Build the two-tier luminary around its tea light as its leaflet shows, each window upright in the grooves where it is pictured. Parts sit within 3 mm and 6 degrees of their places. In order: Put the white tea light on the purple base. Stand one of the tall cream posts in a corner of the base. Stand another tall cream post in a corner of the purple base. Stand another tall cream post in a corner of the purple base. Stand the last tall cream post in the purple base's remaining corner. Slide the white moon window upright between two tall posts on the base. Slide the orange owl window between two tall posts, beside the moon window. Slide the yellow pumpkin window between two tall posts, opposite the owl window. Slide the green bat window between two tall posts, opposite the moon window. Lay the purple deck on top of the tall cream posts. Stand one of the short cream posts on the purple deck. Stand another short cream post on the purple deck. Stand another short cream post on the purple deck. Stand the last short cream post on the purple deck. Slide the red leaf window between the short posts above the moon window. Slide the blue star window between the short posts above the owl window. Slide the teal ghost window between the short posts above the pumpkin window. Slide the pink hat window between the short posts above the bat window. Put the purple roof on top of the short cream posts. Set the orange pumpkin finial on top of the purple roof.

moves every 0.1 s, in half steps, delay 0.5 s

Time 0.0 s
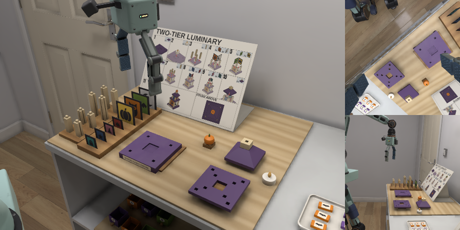C531 R477576413500600500450500586138e425480347

hold
B502501505
B506504516
B511508532
B516512547
B521515559
B524516566
B524517569
B523517568
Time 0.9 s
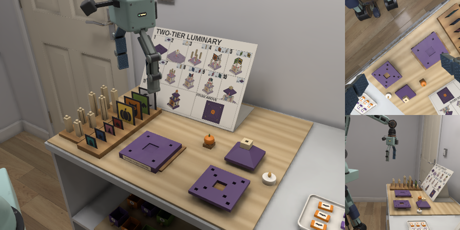C531 R475576419500600500446500584138e426480350

B522516563
B520514555
B515511542
B510507529
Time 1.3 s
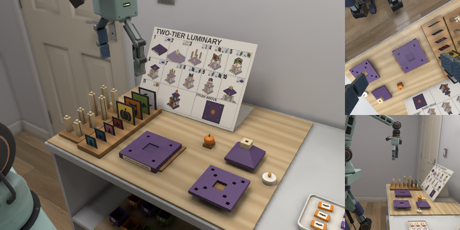C531 R461576441500600500430500572138e426480364

B504503513
hold
hold
hold
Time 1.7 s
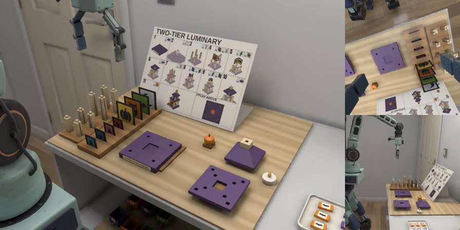C531 R445576458500600500419500559138e423480377

hold
R517508495500498500497
R539520485500494500490
R564532477500490500500
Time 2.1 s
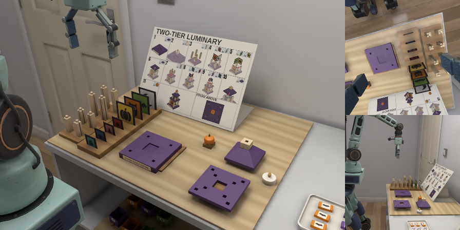C531 R443576460500600500418500557138e423480378

R581540472500488500492
R591544468500486500500
R593548467500486500491
R596548467500486500500
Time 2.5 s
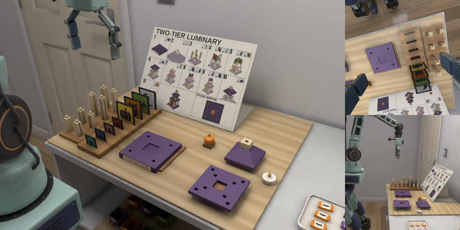C531 R445577459500600500418500557133e423480378

R593548467499486499491
R593546467500486497500
R594546468501486499491
R596546467501486499500
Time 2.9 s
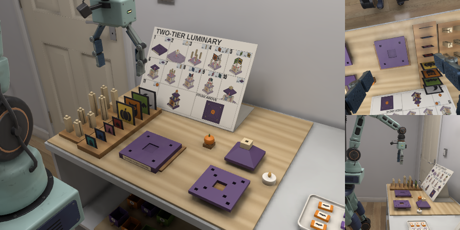C531 R466587452499600500412499547115e428481381

R596548467500486497491
R593546467500486497500
R596546467501486499491
R596546467500486500500
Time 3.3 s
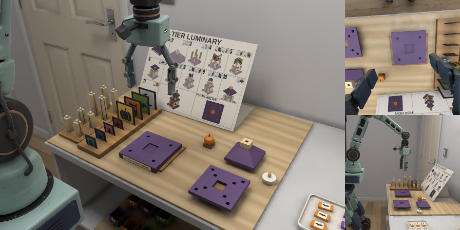C531 R486598444499600500407499537101e436484387

R594546468500486497491
R594546468500486497500
R594546468501486499491
R594548468501486499500
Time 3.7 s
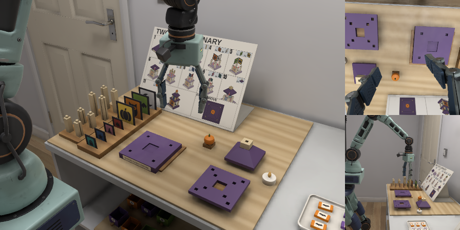C531 R507608437499600500404499527086e448490393

R594548468500486497491
R594546465500486497500
R593546467501488499491
R591548468501488499500
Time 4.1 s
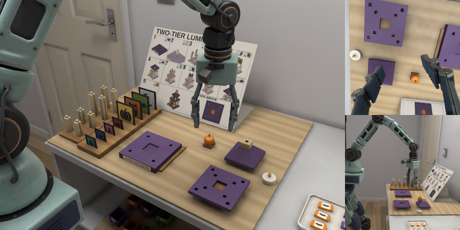C531 R527618429499600500401499516072e463498396

R583548474500488497500
R553546483500492497500
R520540495
R501522501
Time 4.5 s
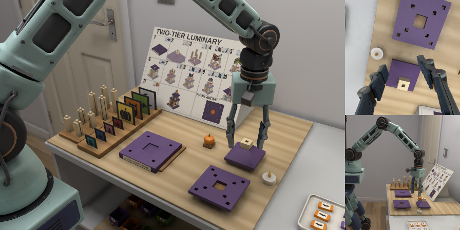C531 R548629422499600500400499506057e479511396

hold
hold
hold
R501510499
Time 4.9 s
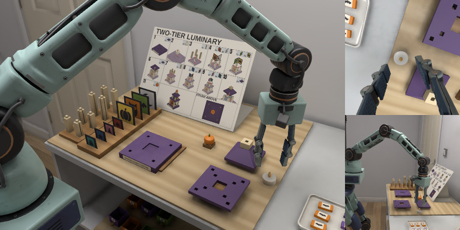C531 R560639418499600499400499500056e489522394

R501522499
R501534499
R503538500
R500534500
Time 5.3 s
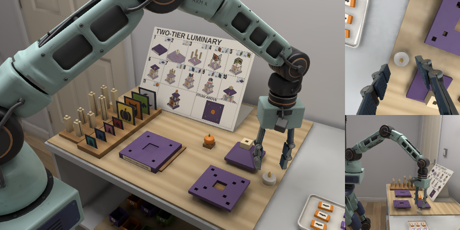C531 R559639418500600500400500500056e489522394

R500526500
R500514500
hold
hold
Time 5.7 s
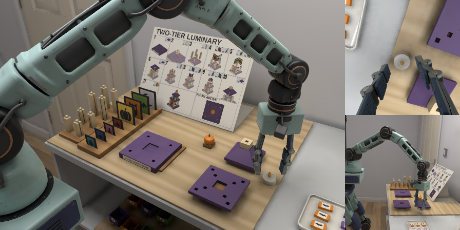C531 R560645418500600500400500500056e491525395

R499500499500500500470
hold
hold
hold
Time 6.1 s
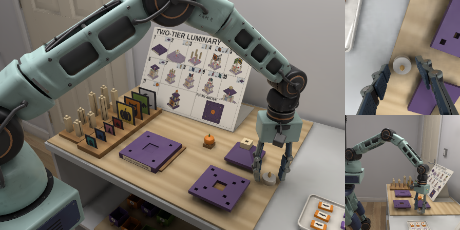C531 R560650418500600500400500500056e492528395

hold
hold
R500496500
R500480500
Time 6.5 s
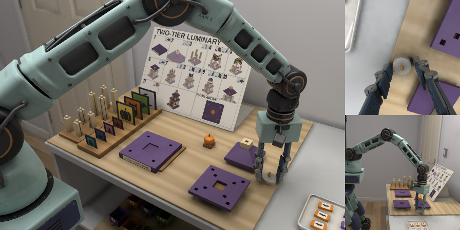C531 R560650417500600500400500500039e492528395

R499462501
R487438507e474460502
R473422512e460444505
R449430521500508500500e449438507
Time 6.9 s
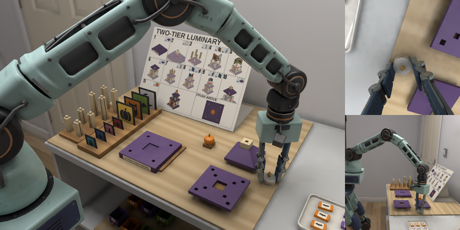C531 R560649417500600500400500500035e492528395

R427448528499518501500
R413476536499522501500
R407494539500522503500
R406506537500520503500
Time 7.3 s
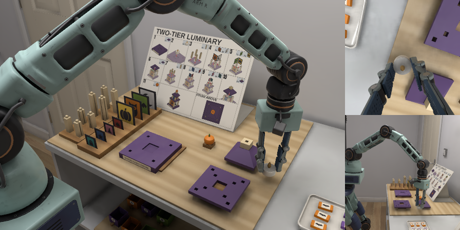C531 R558639418500600500400500500035e489523395

R406508540499520501500
R406510540499520501500
R406510540499520501500
R406510537501518501500
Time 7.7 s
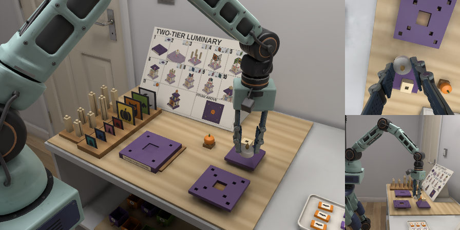C531 R542630425501600500401501513035e477509398

R404510539501518501500
R404510539500520500500
R406510540499520501500
R406510540500520503500
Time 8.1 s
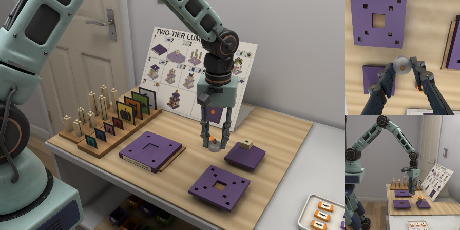C531 R519632435500600500404500530035e463502403

R406510537500520503500
R410512536500518500500e446498524
R420516532500516500500
R450526520501510501500
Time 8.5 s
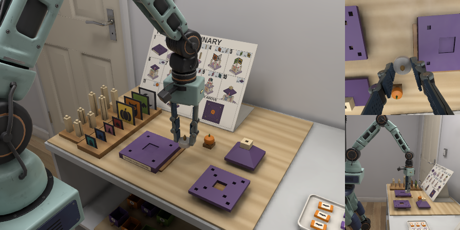C531 R498635444501600500410501543035e452499408

R483532508
R499522501
hold
hold
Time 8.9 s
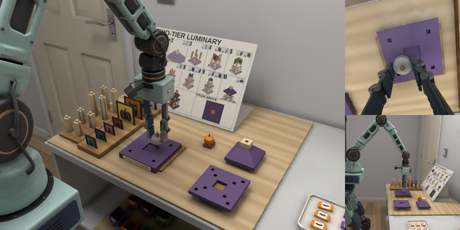C531 R479637452500600500417501556035e441498413

R503510500
R506522500
R504524502
R501518501
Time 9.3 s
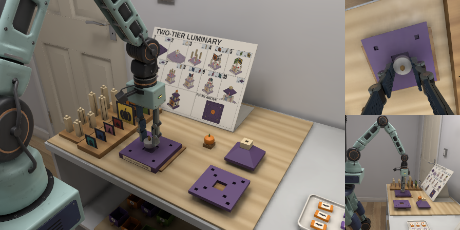C531 R477642453500600500418499557035e441500415

R500510500
R501506499
hold
hold
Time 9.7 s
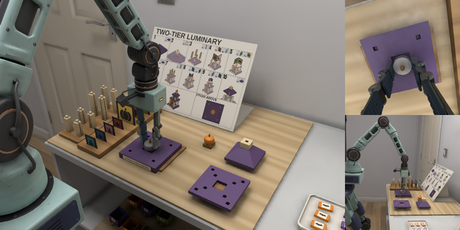C531 R477645453499600500418499557035e443502416

R501506499497500500521
hold
R500506500500500500500
hold
R500498500
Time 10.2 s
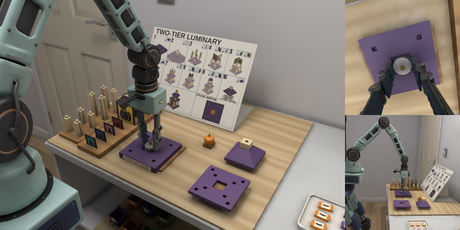C531 R477646453500600501418500557035e444503417

hold
R500490500
R500472500
R499452501
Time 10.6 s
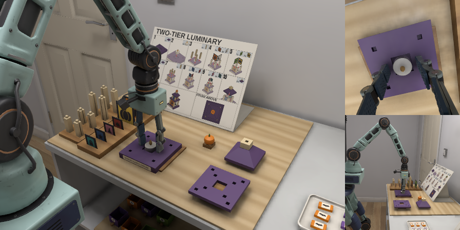C531 R477647453500600500418500557056e444503418

R497438506
R485438525500500500496
R468444556
R452458577499500501495
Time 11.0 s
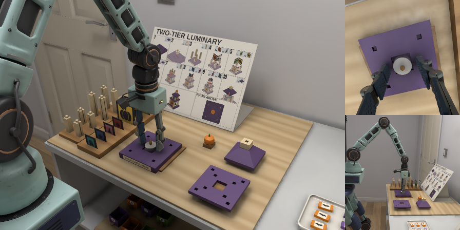C531 R477645453500600500418500557056e443503418

R446470588
R446476591500500500497
R444478589
R444478589500500500496
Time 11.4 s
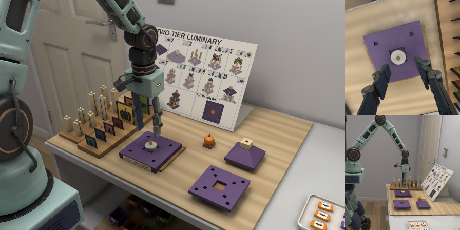C531 R475632457500600501418500557052e438497412

R446476591
R446476591501500501496
R444476589
R446478588503500500497e472540540
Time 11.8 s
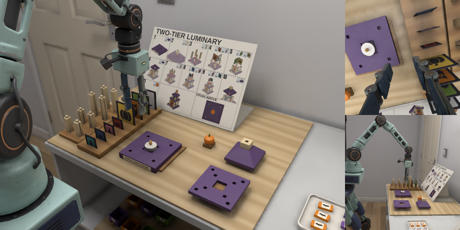C531 R462625478500600500418500557045e429500418

R449482585e474544542
R459496567
R481520535500500500500
R494528511
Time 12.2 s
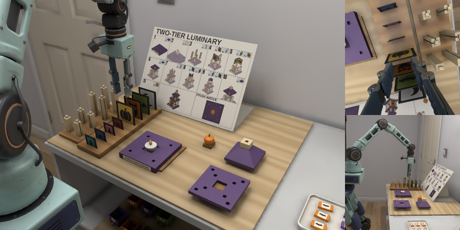C531 R451620496500600500418500557037e425504424

hold
hold
hold
hold
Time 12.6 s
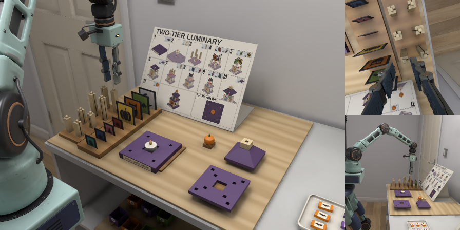C531 R442619512500600499418501557034e420515434

R500512500
R500524500
R500536500
R501542501
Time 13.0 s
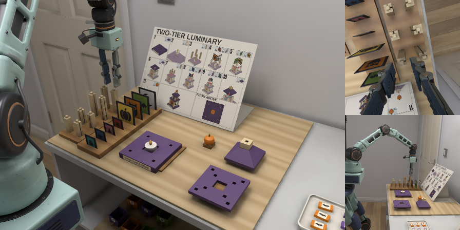C531 R441621512500600500418500557034e420516434

R500538500
R500528500
R500516500
hold
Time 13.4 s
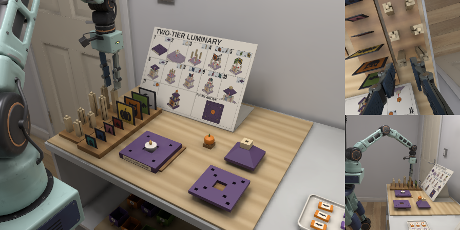C531 R441625512500600500418500557034e421518435

hold
R500498500500500500474
hold
hold
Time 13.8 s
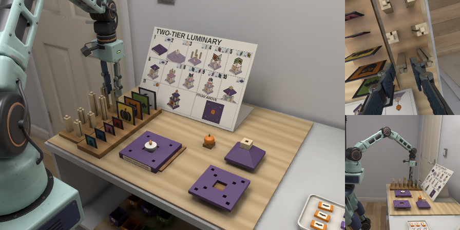C531 R441632512500600500418500557034e421520437

hold
hold
hold
R500496500
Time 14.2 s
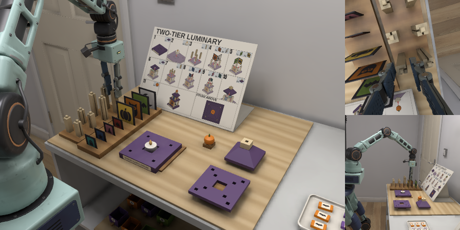C531 R441632512500600500418500557022e421521437

R500480500
R500458500
R503428497
R506406492
